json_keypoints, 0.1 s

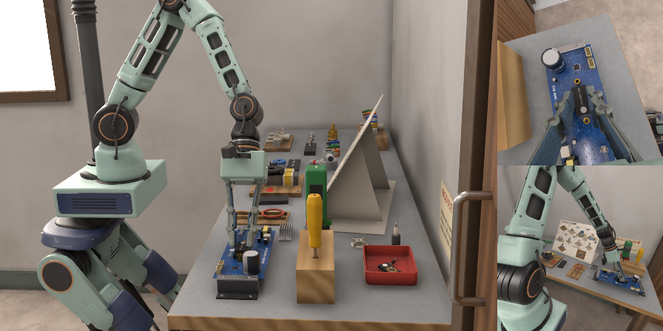R 398 -295 70, 0 -50 -86, -100 -1 1, 23. Base. Camera 612 -1420 556, -16 95 -28, 99 15 -5
{"arm": {"points": [398.8, -234.3, 174.1, 419.5, -294.3, 70.0, 377.0, -294.7, 70.5]}, "base": [0.0, 0.0, 0.000]}

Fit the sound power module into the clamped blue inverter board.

{"arm": {"points": [398.8, -234.4, 166.5, 408.2, -294.3, 62.5, 388.2, -294.5, 62.7]}, "base": [0.0, 0.2, 0.000]}
